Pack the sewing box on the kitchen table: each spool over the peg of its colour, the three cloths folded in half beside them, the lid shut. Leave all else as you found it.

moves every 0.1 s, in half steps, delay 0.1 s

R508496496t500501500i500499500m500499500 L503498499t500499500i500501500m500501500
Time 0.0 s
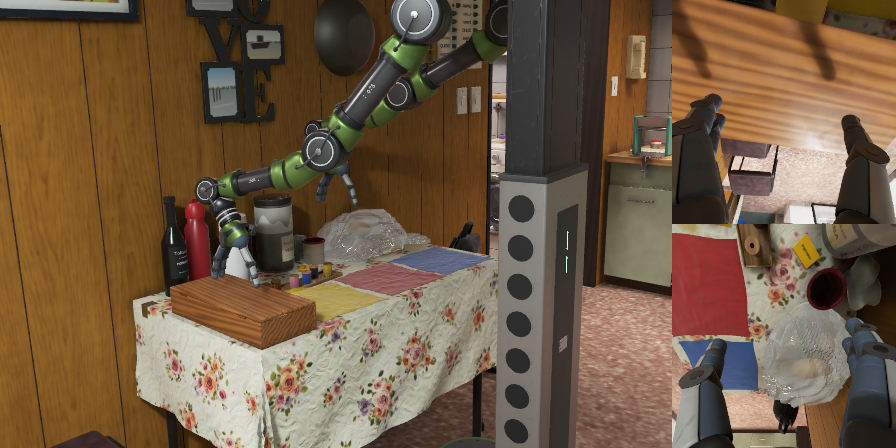C513 R498606807500600500423500564126t500425646i512574647m488574647e552520773 L431632680500600500577500436126t500575645i512426647m488426647e494547664

R507498498502502501500t500509500i500491500m500491500 L504496500502502501500t500491500i500509500m500509500
R508500501504506501500t500512500i500488500m500488500 L506496502502508501500t500488500i500512500m500512500
R509506503506510500500t500511500i500489500m500489500 L507494505503514503500t500489500i500511500m500511500
R511510506508514501500t500510499i500490499m500490499 L510492508505522504500t500489500i500511500m500511500
R514514507512520502500t500511500i500489500m500489500 L509490510508530507500t500489500i500511500m500511500
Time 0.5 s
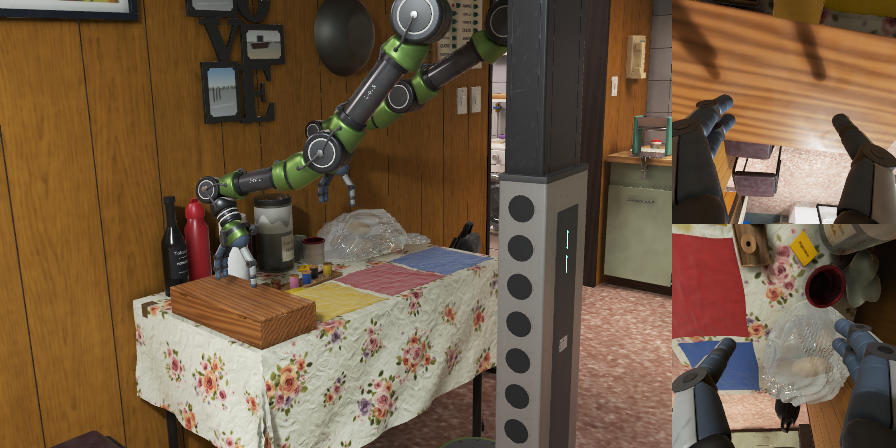C513 R498607808500600503426498568105t500438646i512560647m488560647e554522773 L431631681499600502572502431106t500562646i512439647m488439647e497549663

R515518510516524504500t500511500i500489500m500489500 L511488510510538508500t500489500i500511500m500511500
R517520513518528503500t500512500i500488500m500488500 L513488511512542509500t500489500i500511500m500511500
R517522513518530503500t500511500i500489500m500489500 L514486514512546509500t500489500i500511500m500511500
R519520513518532503500t500511500i500489500m500489500 L513488516514546509500t500489500i500511500m500511500
R520520510516532504500t500511500i500488500m500488500 L513488516512546509500t500489500i500512500m500511500
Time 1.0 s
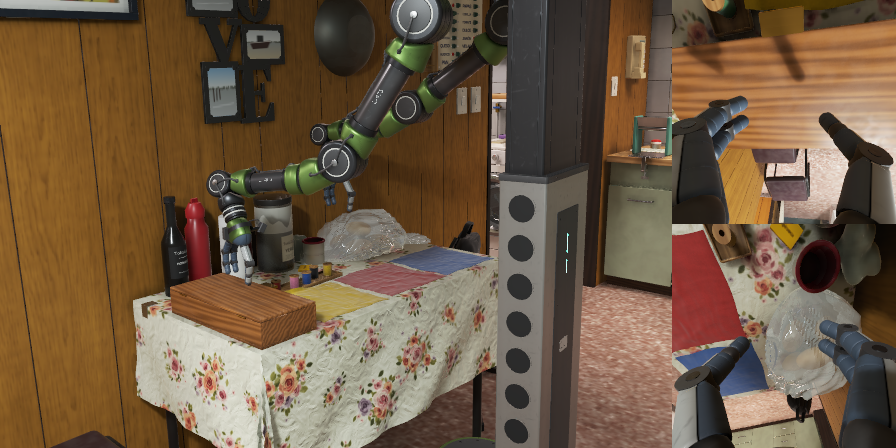C513 R500611811500599514440489579072t500455646i512544647m488544647e559531770 L433629684495599510550511414072t500545646i512456647m488456647e506555661

R522518508516534504500t500512500i500488500m500488500 L515488516505546508500t500489500i500512500m500512500
R523516506516534504500t500512500i500488500m500488500 L518486515496546505500t500499500i500501500m500501500
R526514503514534503500t500503499i500498499m500498499 L521484518486544503500t500492498i500506499m500506499
R527514502514534503500t500511497i500491498m500491498 L525484518480544501500t500495500i500504500m500504500
R530512500514534503500t500503499i500498499m500498499 L525482520478542502500t500492499i500506499m500506499
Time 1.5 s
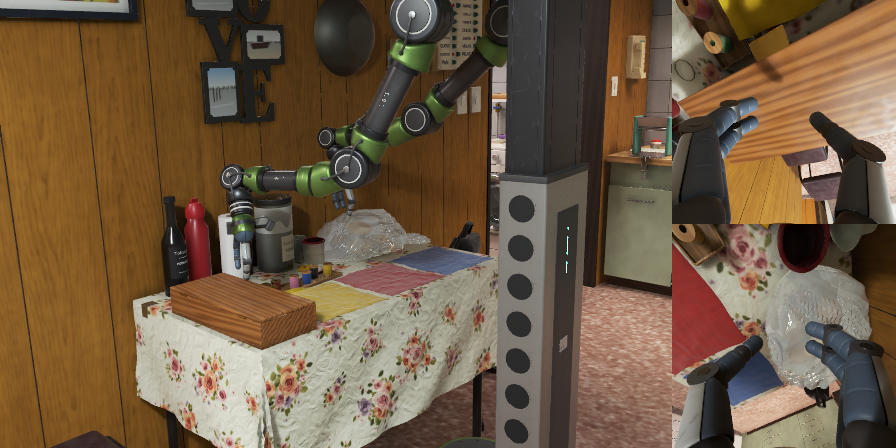C513 R505615813502597524460479589047t500468645i512531646m488531646e566540766 L436627687496599509521510403051t500534645i512466646m488466646e512558662

R530510498514534503500t500511498i500491499m500491499 L527484519476542502500t500485497i500512498m500512498
R534508495511534504500t500499501i500500501m500500501 L527484519476542502500t500496500i500503500m500503500
R535506492509534503500t500505500i500496500m500496500 L527484519476542502500t500503501i500499501m500499501
R538504489509534503500t500496502i500502501m500502501 L527484519476542502500m500496501
R539504487509534503500t500497501 L527484521476542502500
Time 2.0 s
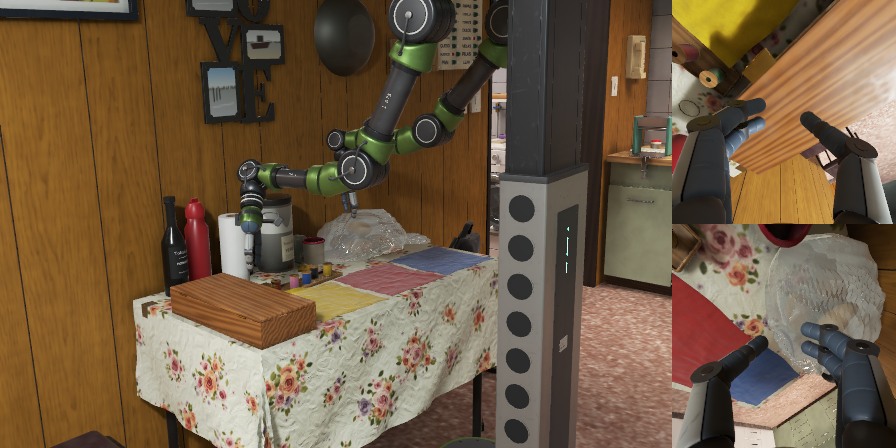C513 R510616812506595530480472594035t500475644i512526646m488526646e572547763 L440624691495600496495495400041t500529645i512471646m488471646e516559664

R540502485509536503500 L527484519474542501500i500499500
R542500484509536505500 L527484519474542501500
R544498480507536505500 L527484519473542503500
R545496476507536505500 L527484519473540505500
R546494474505536504500 L531484520471534510500
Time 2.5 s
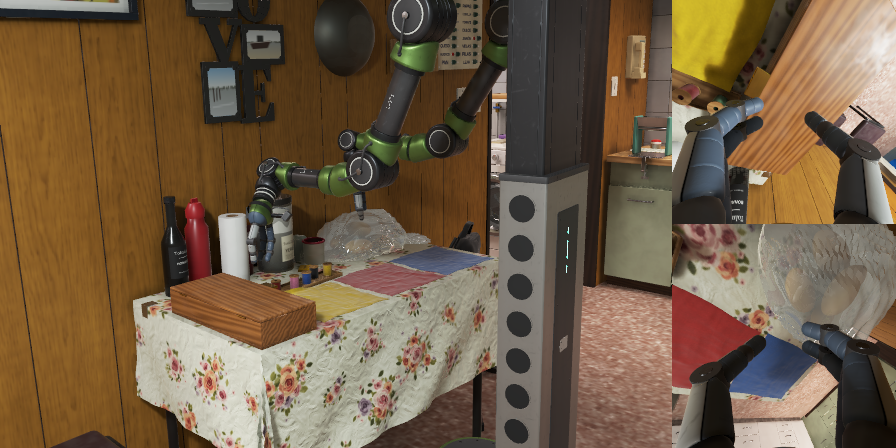C513 R518617809511594533504467594039t500471645i512527647m488527647e581554757 L445621694491598480467478408046t500532646i512469647m488469647e522561666

R546492472505536504500 L532486523468528518500
R547490471504536506500 L532484523466524524500
R549490467504536506500 L531484524463520525500
R549488465502536505500 L534484523462518527500
R550486463500536504500 L534486523462518527500
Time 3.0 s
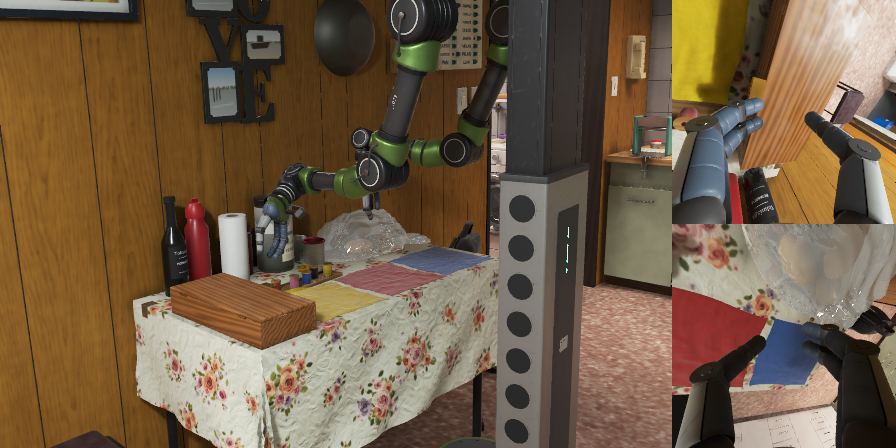C513 R528615803517593532530464588039t500471645i512527647m488527647e593561749 L451618699472587459456451425046t500532646i512469647m488469647e529562669

R549484461500536506500 L534486523464518527500
R550482457500536506500 L532486523464518527500
R551478455500536506500 L532486523464518527500
R552476453498536506500 L533486521462518527500
R549476454498534506500 L531488520466518524500
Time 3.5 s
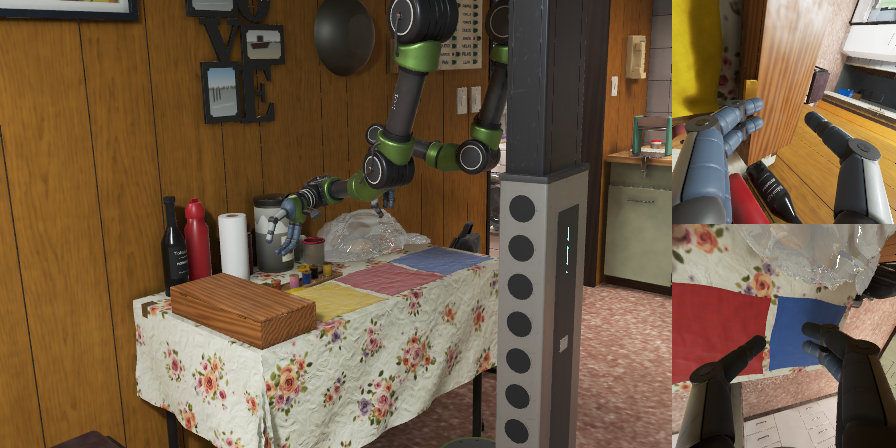C513 R538612795520594527552466578039t500471645i512527647m488527647e604565741 L457615703452568444459426446046t500532646i512469647m488469647e532561674

R543478458498530506500 L528488517469516520500
R537482465499524504500 L523492513475514516500
R528486472499518504500 L517492511480510514500
R518490479497512501500 L512494507488506510500
L506496502493504506500
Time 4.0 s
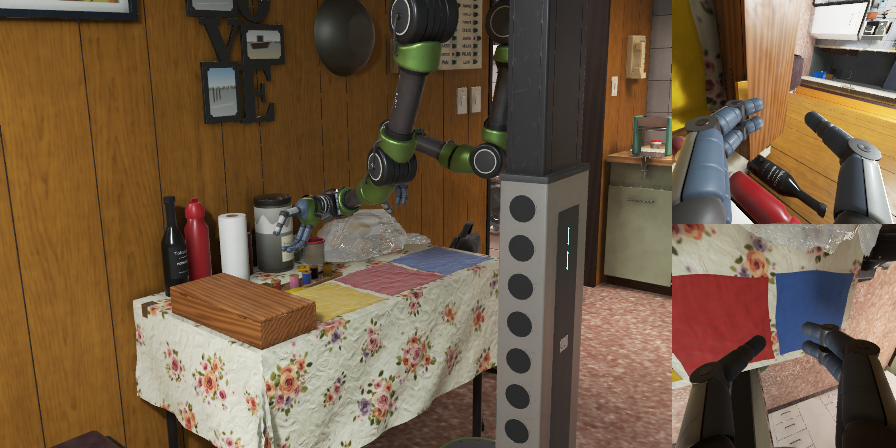C513 R545608789521595523565469569039t500471645i512527647m488527647e611567736 L461613706440551438465414463046t500532646i512469647m488469647e534560678

hold
R503498497500502500500
hold
hold
hold
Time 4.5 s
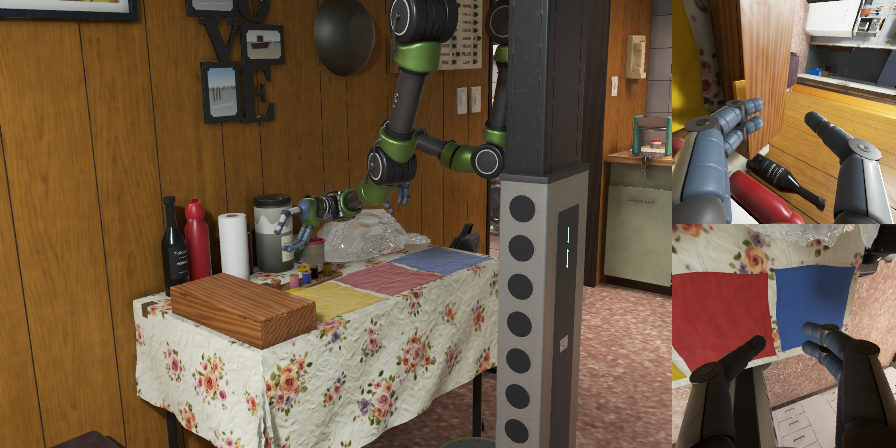C513 R545608788522595522566469568039t500471645i512527647m488527647e611567735 L461613706439550438465413465046t500532646i512469647m488469647e534560678

hold
hold
L501498496
R501498496
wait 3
L503498499
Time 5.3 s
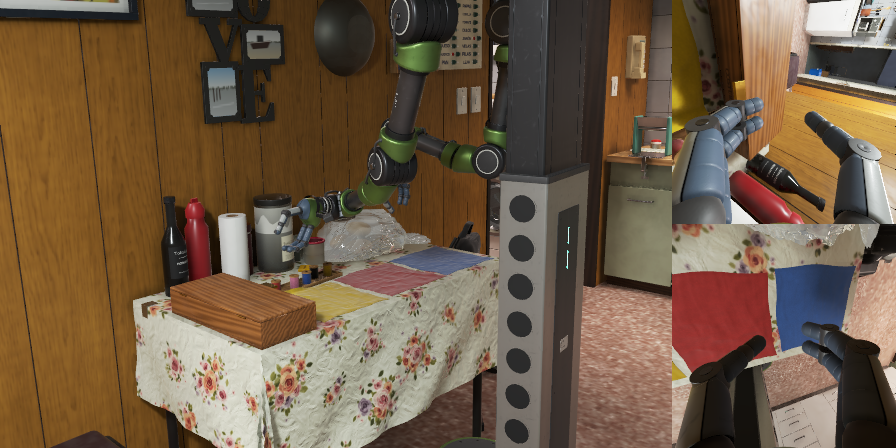C513 R545608788522595522566469568039t500471645i512527647m488527647e612567735 L461613706439550438465413465046t500532646i512469647m488469647e534560677

R501504498 L503502499
R501516498e497516501 L503514499e499514504
R501532498e499534502 L501532498e499532504
R503550499e499550502 L501552498e495546507
R501562498e500556500 L501564498e494550511
R500566500e500556500 L501566498e494552511
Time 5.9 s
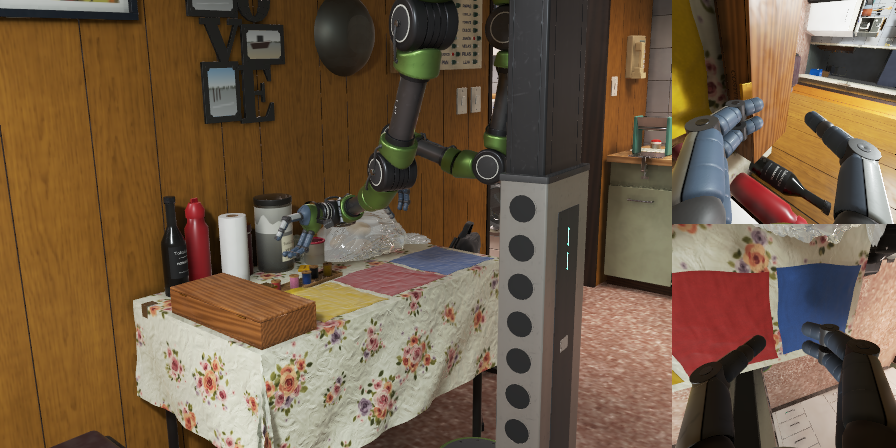C513 R545614788522595522566469568039t500471645i512527647m488527647e612571735 L461619706439550438465413465046t500532646i512469647m488469647e534564678

R501560498e500556500 L501560498e497554507
R503558499e500556500 L501556498e499554504
R503552499e499556502 L501552498e499556502
R501554498e499556502 L501554496e499556502
R501552498e497556501 L501554498e499556502
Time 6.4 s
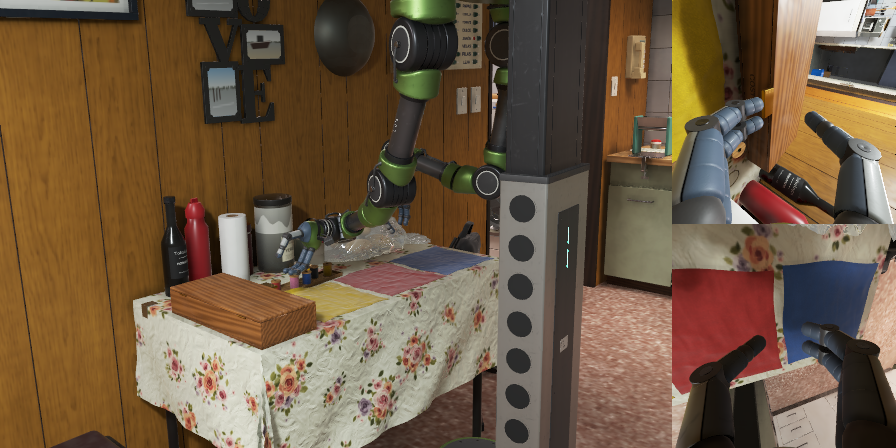C513 R545626788522595522566469568039t500471645i512527647m488527647e612582735 L461631706439550438465413465046t500532646i512469647m488469647e533574678

R501546498e497556503 L501546498e501558496
R501530498e497546503 L501532498e502548494
hold
hold
hold
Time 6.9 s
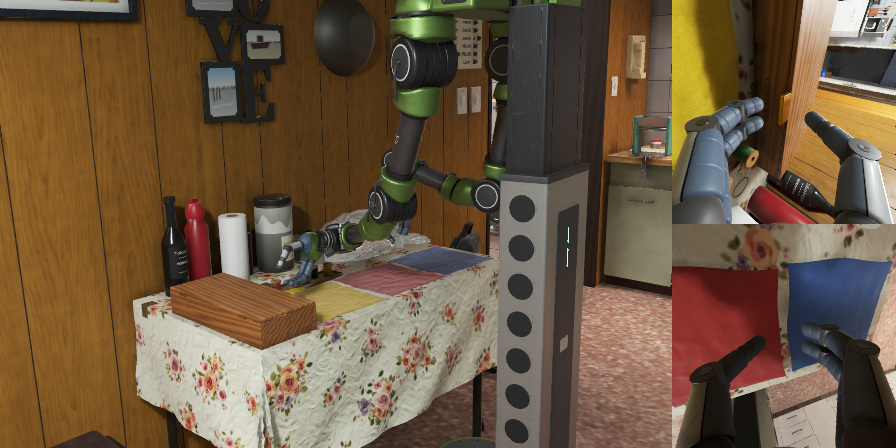C513 R545633788522595522566469568039t500471645i512527647m488527647e612592735 L461638706439550438465413465046t500532646i512469647m488469647e534585677

L503498499
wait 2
L495502496t500498500i500502500m500501500
L490504492t500495500i500505500m500505500
L481508487t500495500
L477512483t500496500i500504500m500505500
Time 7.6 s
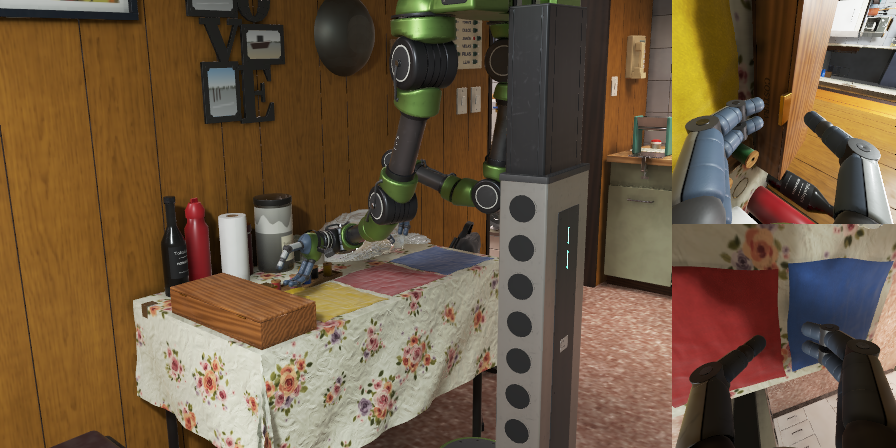C513 R545633788522595522566469568039t500471645i512527647m488527647e611592735 L461638706439550438465413465043t500530646i512471647m488470647e534585677

L467518479t500494498i500504499m500504499
L462520475t500499500i500501500m500501500
L462520475500502500500
L465518479
L473514481
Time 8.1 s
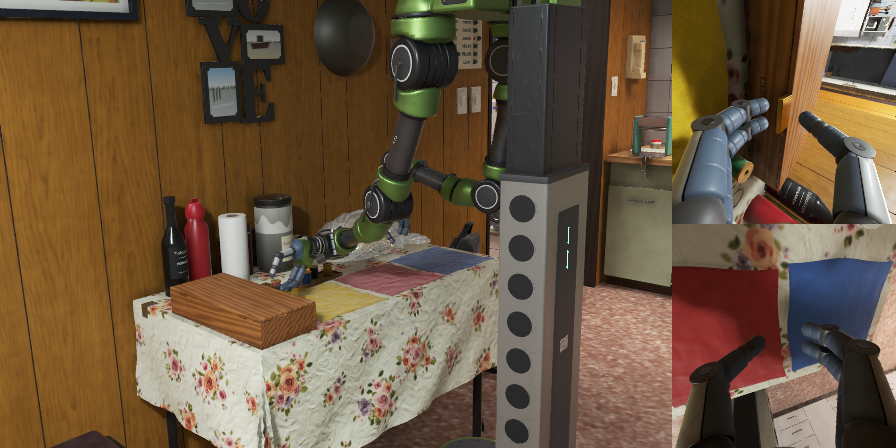C513 R545633788522595522566469568039t500471645i512527647m488527647e611592735 L454641702439550438465413465034t500526645i512475646m488475646e531584678

L480510486
L486506491
hold
hold
hold
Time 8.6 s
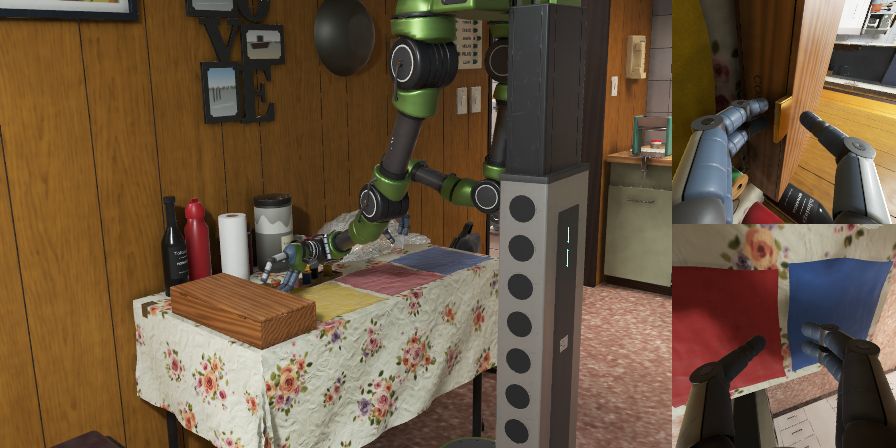C513 R545633788522595522566469568039t500471645i512527647m488527647e612592735 L450644700438550439465413465035t500526646i512475647m488475646e528583678

hold
Lt500495500i500505500m500505500
hold
Lt500495500i500505500
Lt500495500i500505500m500505500
Lt500495500i500505500m500504500
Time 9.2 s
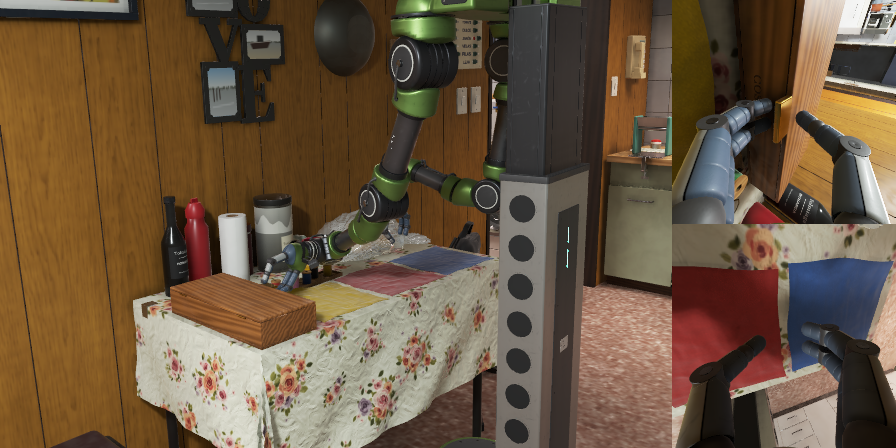C513 R545633788522595522566469568039t500471645i512527647m488527647e612592735 L450644700438550439465413465025t500521646i512479647m488479646e528583678

Lt500495500i500505500m500504500
Lt500495500i500505500m500505500
Lt500495500i500505500
Lt500495500i500505500m500505500
Lt500495500i500505500m500505500
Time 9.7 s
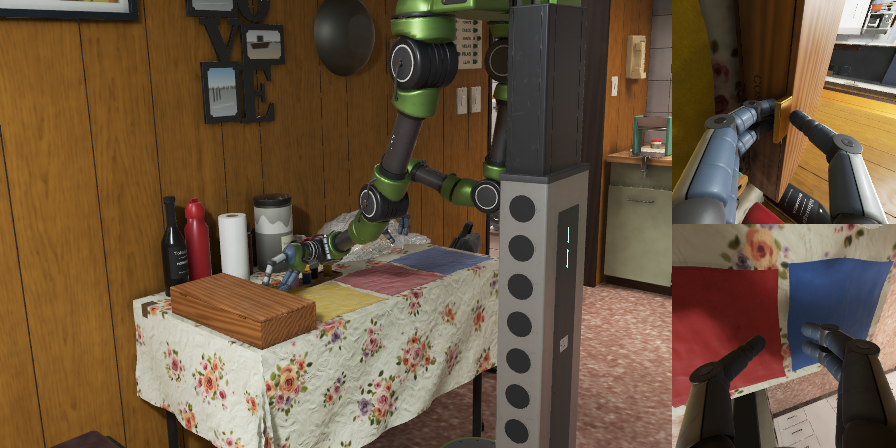C513 R545633788522595522566469568039t500471645i512527647m488527647e612592735 L450644700438550439465413465011t500514646i512486647m488485646e528583678

Lt500499500i500505500m500505500
Li500506500m500505500
Lt500497499i500502499m500501500
Lt500492497i500504498m500503498
Lt500487495i500507496m500506497
Lt500485493i500510495m500509496
Lt500486494
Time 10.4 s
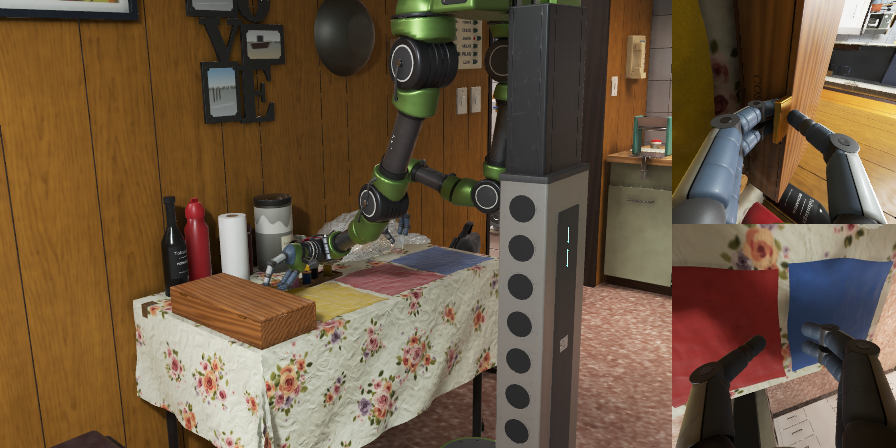C513 R545633788522595522566469568039t500471645i512527647m488527647e611592735 L450644699438549439465413465004t500511645i512490647m488490646e528583678

Li500510495m500509496
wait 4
L503496499503500497500
L503490499507500494500
L503482499510500491500
L501474498510500489500
L501466496513500488500
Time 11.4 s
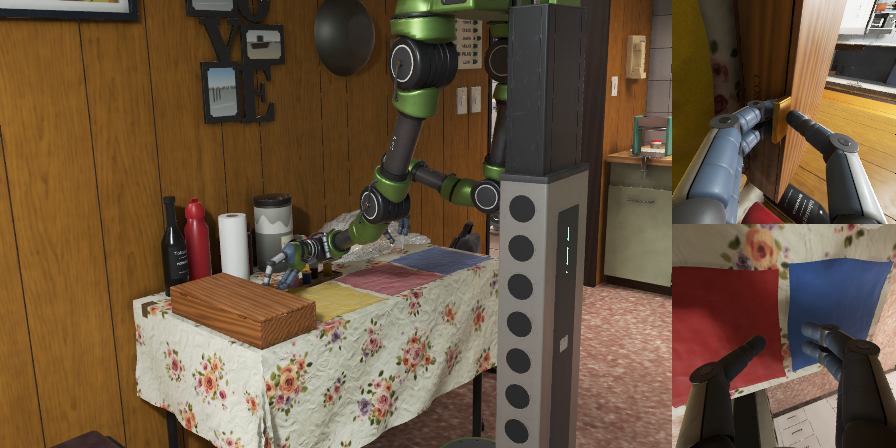C513 R545633788522595522566469568039t500471645i512527647m488527647e612592735 L450643699440553440462415462004t500511645i512489647m488489646e530585675

L500460496514500486500
L498452493517500483500
L495446492520500480500
L493444489523502479500
L492442488524502477500
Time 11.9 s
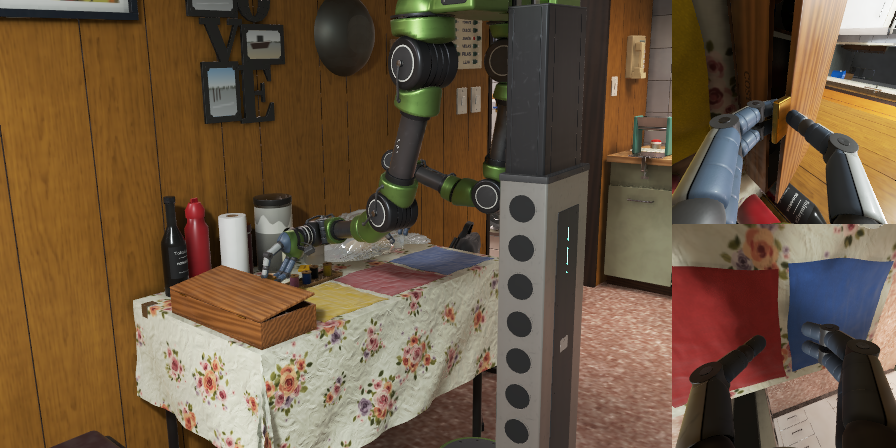C513 R545633788522595522566469568039t500471645i512527647m488527647e612592735 L449635698447566447453425454004t500510645i512489647m488489646e534589666

L490442486523500479500
L488444485521500478500t500489495i500512495m500511495
L487444484521500478500
L485446482522500476500
L484448479524500477500
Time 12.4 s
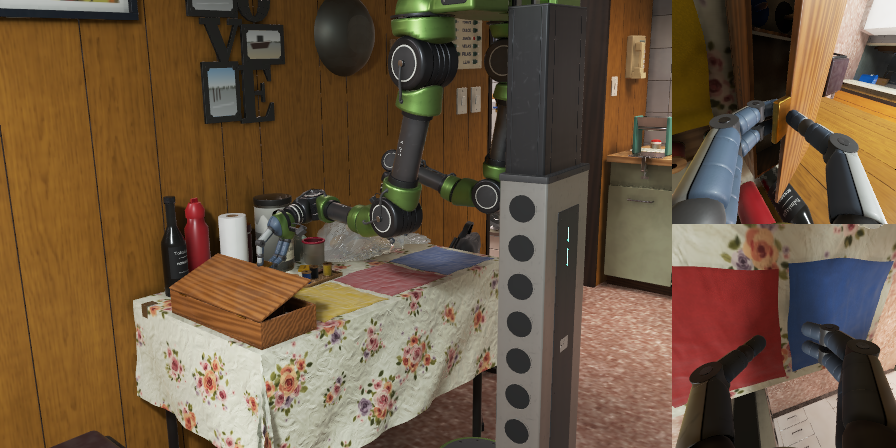C513 R545633788522595522566469568039t500471645i512527647m488527647e612592735 L447625696458580458443440444004t500510645i512489647m488489646e535590662

L482448479524500477500
L479450477523500479500
L479452475521500478500
L477452475521500478500
L476454474522500476500
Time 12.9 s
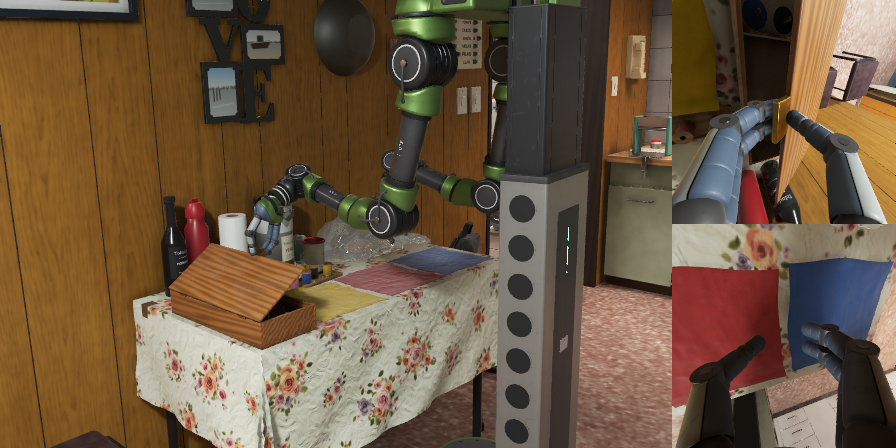C513 R545633788522595522566469568039t500471645i512527647m488527647e612592735 L443617693470590470436457436004t500510645i512489647m488489646e532590661

L474456471522500476500
L473458471524500477500
L471460468523500479500
L471460468523500479500
L476466472520500482500
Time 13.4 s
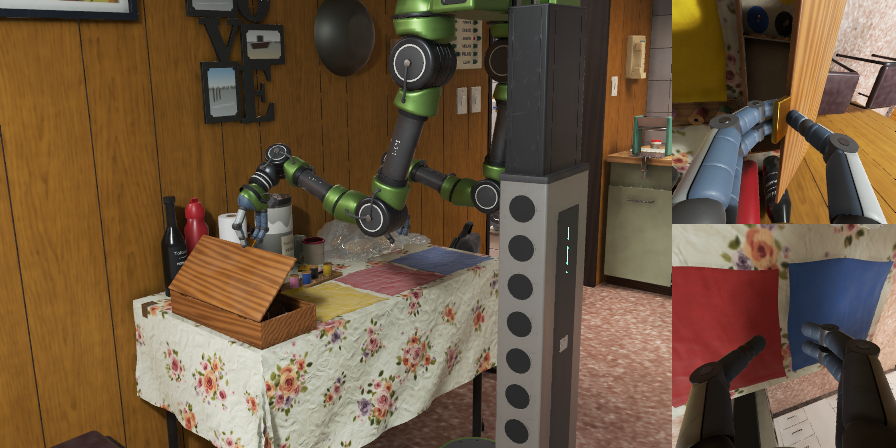C513 R545633788522595522566469568039t500471645i512527647m488527647e612592735 L437609687486598486430480431004t500510645i512489647m488489646e524587661

L480474478514500484500
L488482485
hold
L501494496503500497500
L503496499
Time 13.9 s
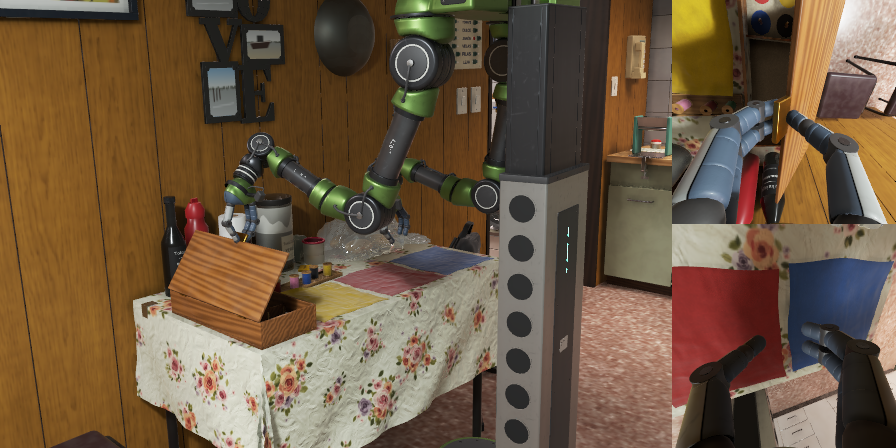C513 R545633788522595522566469568039t500471645i512527647m488527647e612592735 L434605684494600494429491430004t500510645i512489647m488489646e519586661

hold
hold
L498490495503500497500
L492482488507500492500
L480474478514500486500
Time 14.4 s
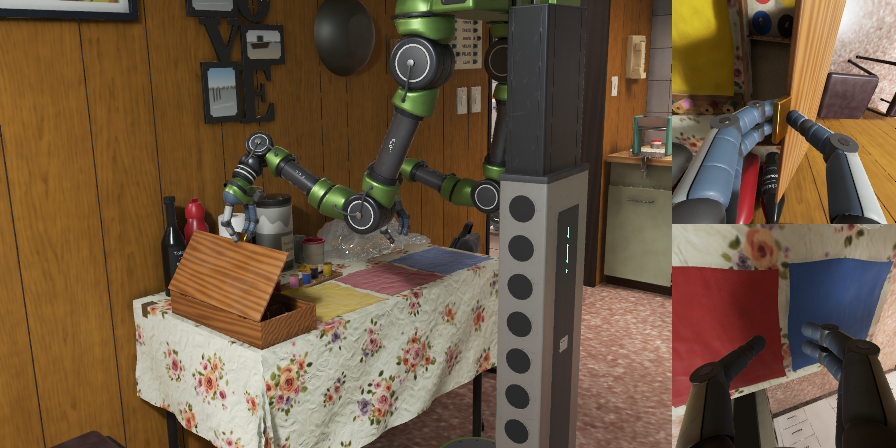C513 R545633788522595522566469568039t500471645i512527647m488527647e612592735 L434605683495600495429493430004t500510645i512489647m488489646e518586661

L469468467520500480500
L461466460526500476500
L458468457527500474500
L457470456528500472500
L455472454528500472500
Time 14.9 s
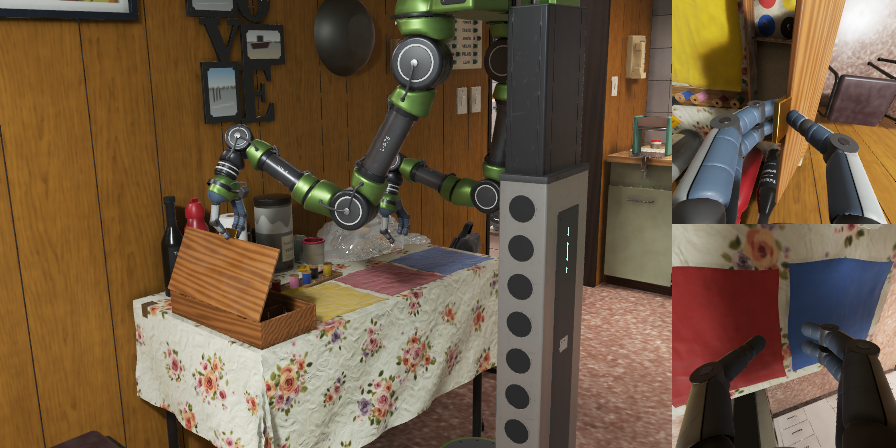C513 R545633788522595522566469568039t500471645i512527647m488527647e612592735 L427600677510599509430514430004t500511645i512490647m488489646e506581658

L453476453528500472500
L453478453529500473500
L453482453529500473500
L453486453527500474500
L459490455524500475500
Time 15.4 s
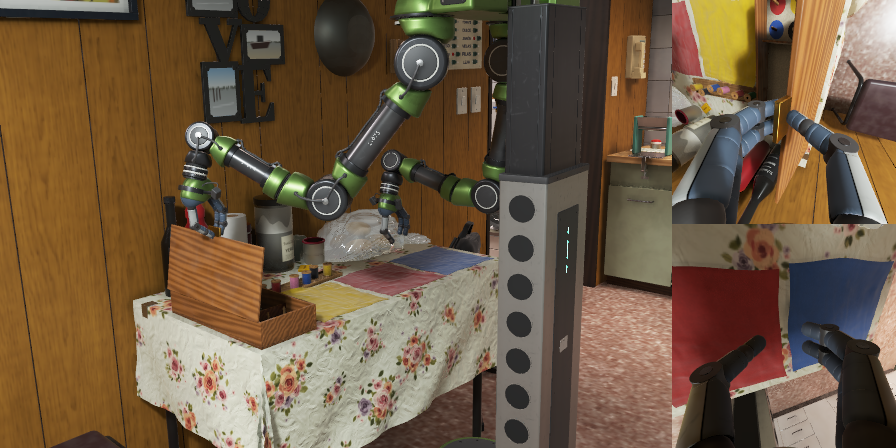C513 R545633788522595522566469568039t500471645i512527647m488527647e612592735 L419597669527593526434537435004t500511645i512490647m488489646e494574653

L465492461522500480500
L473494469519500484500
L481494476513500488500
hold
L496492492
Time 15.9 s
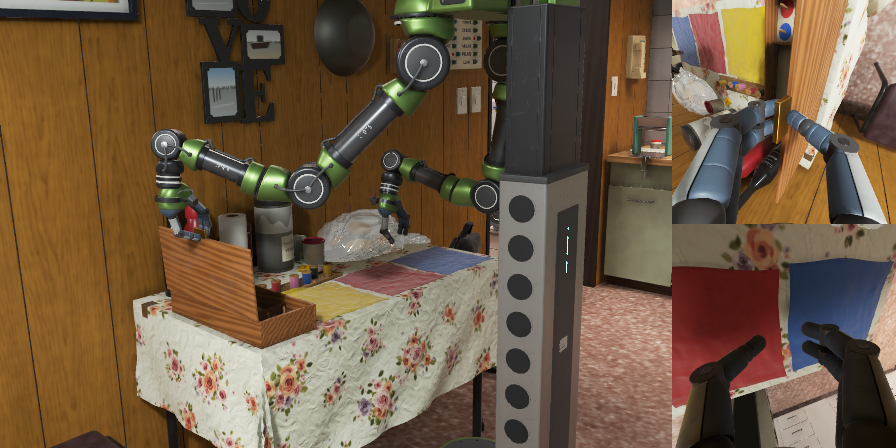C513 R545633788522595522566469568039t500471645i512527647m488527647e612592735 L412597662540583539441556442004t500511645i512490647m488490646e483565646

L501492496503500499500
hold
hold
L503494499t500489496
hold
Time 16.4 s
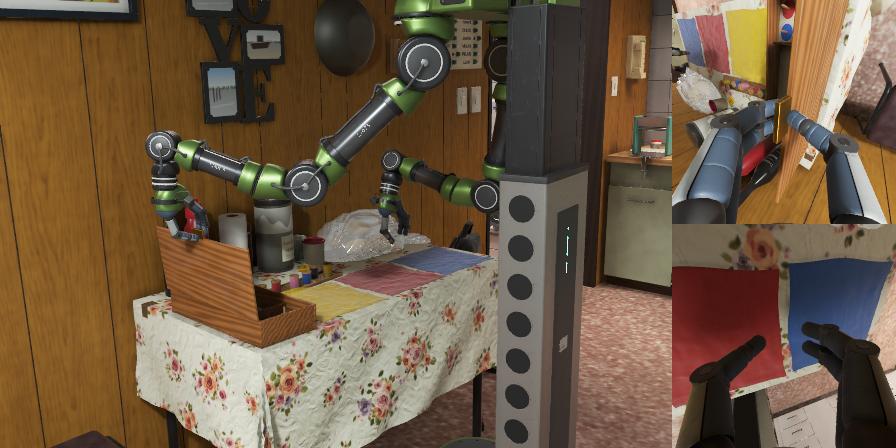C513 R545633788522595522566469568039t500471645i512527647m488527647e612592735 L411597661541582540442557443004t500511645i512490647m488490646e483564646

L500494496501500498500
L496494492504500495500
L493496489507500494500
L492496488507500494500
L492496488507500494500
L492496488507500494500
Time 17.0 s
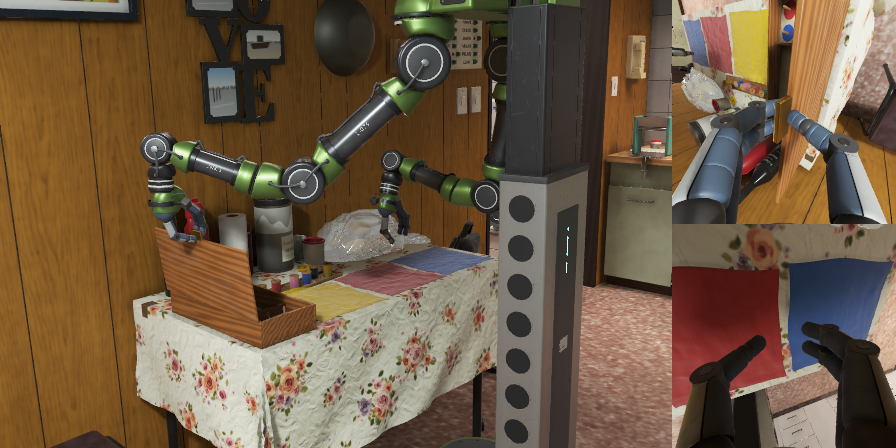C513 R545633788522595522566469568039t500471645i512527647m488527647e612592735 L410597660543580542443560444004t500511645i512490647m488490646e481563645

L492496488507500494500
L492494488507500494500
L492496488507500494500
L490496486507500492500
L490496486507500492500
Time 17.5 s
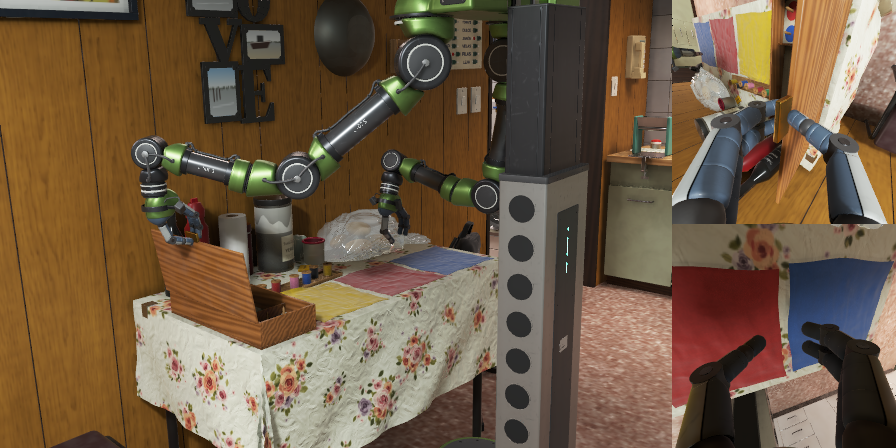C513 R545633788522595522566469568039t500471645i512527647m488527647e612592735 L408598658547576546446565447005t500512646i512490647m488490646e477558642

L490496486507500494500
L490496488507500494500
L490498488507500494500
L490500488507498494500
L490500486507498494500
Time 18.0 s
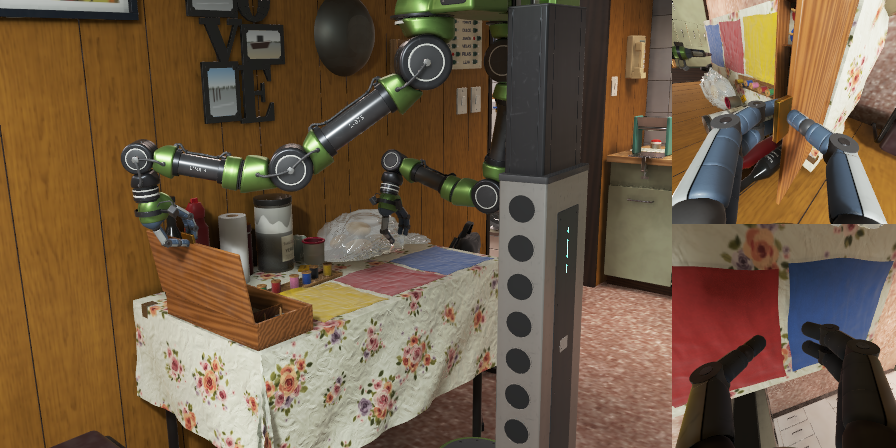C513 R545633788522595522566469568039t500471645i512527647m488527647e612592735 L406598656550572548449570450005t500512646i512490647m488490646e473554641

L490502486507500492500
L506494502500500500500
L511492506499500502500
hold
Li500513494
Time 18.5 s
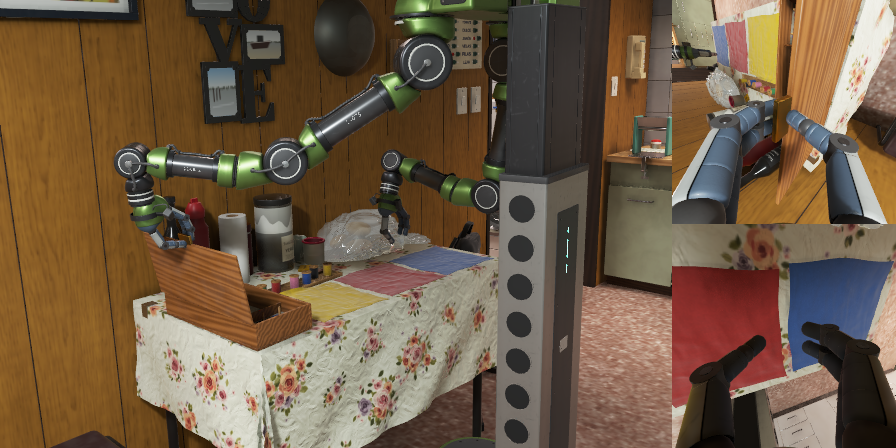C513 R545633788522595522566469568039t500471645i512527647m488527647e612592735 L405598655551570550451572451005t500511645i512489647m488489646e472551640

hold
hold
L503498499503500497500
hold
L503500499
